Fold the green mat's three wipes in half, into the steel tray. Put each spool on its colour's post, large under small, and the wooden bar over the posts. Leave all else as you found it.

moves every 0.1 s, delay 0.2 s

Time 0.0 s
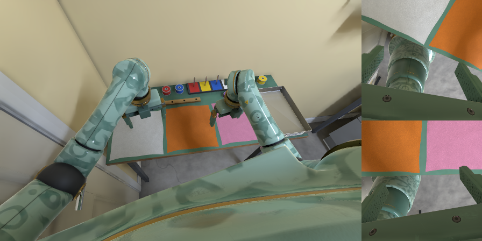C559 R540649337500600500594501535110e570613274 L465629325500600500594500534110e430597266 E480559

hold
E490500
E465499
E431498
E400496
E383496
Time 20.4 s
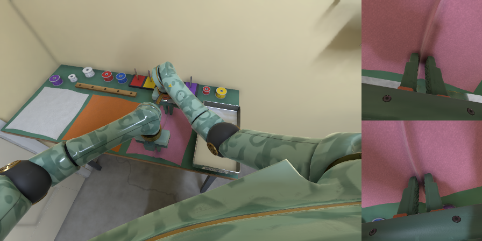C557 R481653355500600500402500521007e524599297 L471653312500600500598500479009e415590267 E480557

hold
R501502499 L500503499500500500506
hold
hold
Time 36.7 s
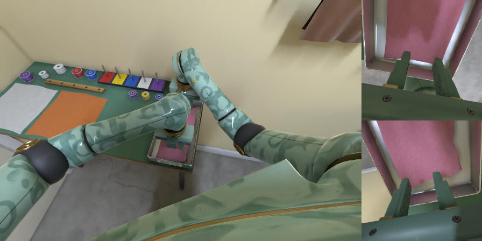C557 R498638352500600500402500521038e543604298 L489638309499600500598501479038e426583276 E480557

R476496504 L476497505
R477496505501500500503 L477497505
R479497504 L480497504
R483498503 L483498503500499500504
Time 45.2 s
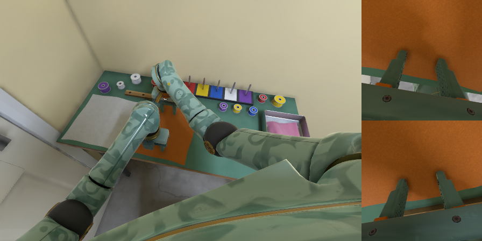C557 R481652356500600500402500521045e522598296 L470652313500600500598500479046e435608251 E480557

R500503500 L500502500
L500502500
L500503500
hold
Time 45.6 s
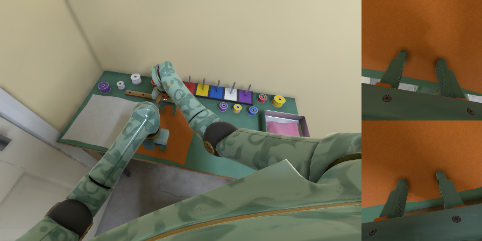C557 R480653356500600500402500521045e522598297 L470653313500600500598500479046e434608251 E480557

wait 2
R500503500500500499497 L500502500500500500496
R500502500
R500502499500500500500
hold
R501503499500500500497 L500502499500500500496
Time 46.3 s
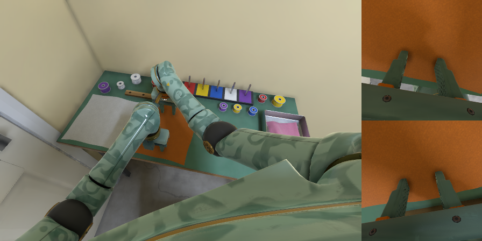C557 R480652356500600500402500521042e521598297 L470653313500600500598500479043e434608251 E480557

hold
R501503500499500500497 L500502500500500500497
hold
R501502500500500499497 L500502500500500500497
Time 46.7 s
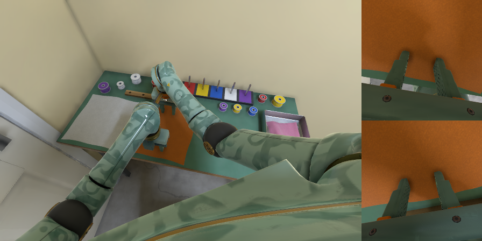C557 R480653356500600500402500521037e522598296 L470653313500600500598500479036e434608251 E480557

hold
R501503499500500500496 L500503499500500500497
hold
R501503499500500500496 L500502499500500500495
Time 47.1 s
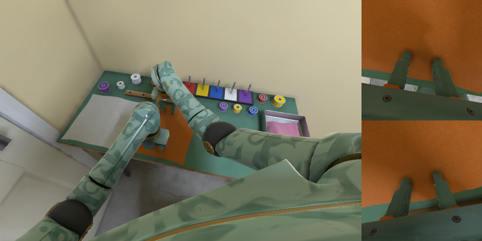C557 R480653356500600500402500521031e522598296 L470653313500600501598500479032e434608251 E480557

hold
R501502499499500499496 L500502500500500500496
L500503500
R501503500500500500497
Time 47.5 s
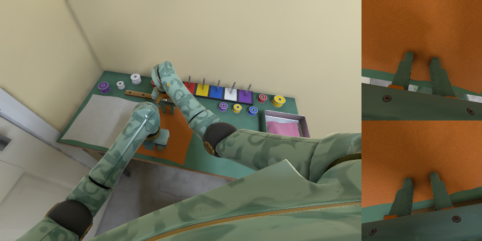C557 R480653356500600500402500521024e522598296 L470653313500600501598500479023e434608251 E480557

hold
R501503500500500500497 L500502500500500500496
hold
R501503500500500499497 L499502499500500500495
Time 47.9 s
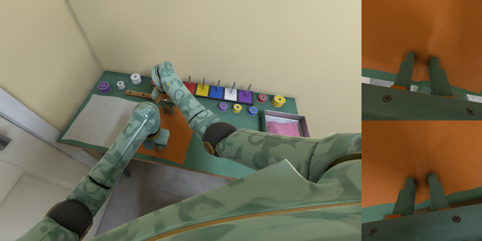C557 R480653356500600500402500521019e522598296 L470653313500600501598500479020e434608251 E480557

hold
R501503500500500500495 L500503500499500500496
hold
R501502500500500500497 L500503499500500500497
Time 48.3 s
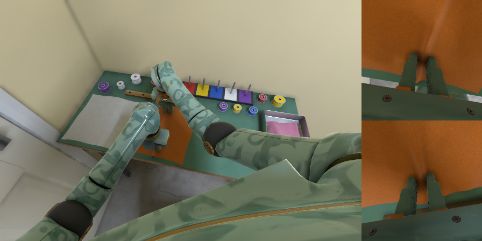C557 R480653356500600500402500521012e522598296 L470653313500600501598500479012e434608251 E480557

hold
R501503499500500499497 L500502499500500500497
hold
hold
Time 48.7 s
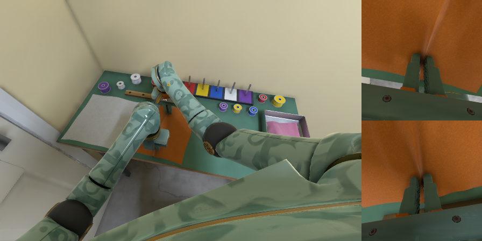C557 R480653356500600501402500521002e522598296 L470653313500600501598501479002e434608251 E480557

hold
R501503500499500500500 L500503499
hold
R501502500
L500502499
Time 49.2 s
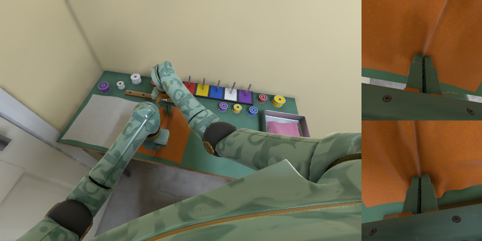C557 R480653356500600500402500521002e521598297 L470653313500600501598501479002e434608251 E480557

hold
R501503500
hold
L500503499
hold
R501502500
hold
R501503500 L500502499
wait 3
R501502500 L500503499
hold
hold
R501503500
L500502499
hold
hold
R501502500
L500503499
hold
R501503500
L500502499
hold
hold
L500503499
R501502500
hold
hold
R501503500 L500502499
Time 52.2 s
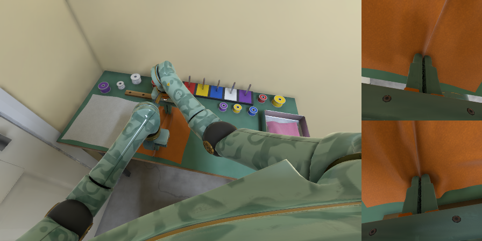C557 R480653356500600500402500521002e521598296 L470653313500600501598501479002e434608251 E480557

hold
hold
hold
R501502500 L500503499
hold
hold
R501503500
L500502499
hold
hold
L500503499
R501502500
hold
L500502499
R501503500
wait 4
R501502500
R501500500 L500499499
R501496500 L500496499
R501490500 L500490499
R500484500 L500484499
R500481500 L500481499
